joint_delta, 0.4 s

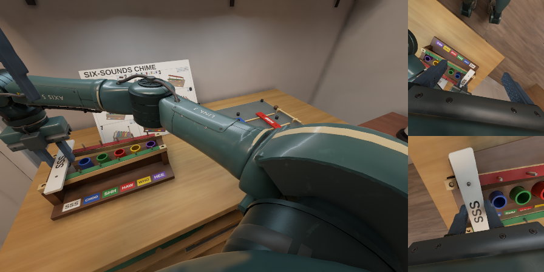R joints 93 2 -85 45 -92 95 67, 592 -29 108, 0 -1 -100, -40 -92 1, 34. L joints 144 11 -102 82 -38 98 -111, 353 -2 369, 0 0 -100, 0 100 0, 110. Torso joints 340. Base. Head -48 38. Camera 87 -64 440, 52 -59 -62, -75 -67 0

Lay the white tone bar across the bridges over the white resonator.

R495500498500498494499492 L500500500499500500500500 B500500500 E501500
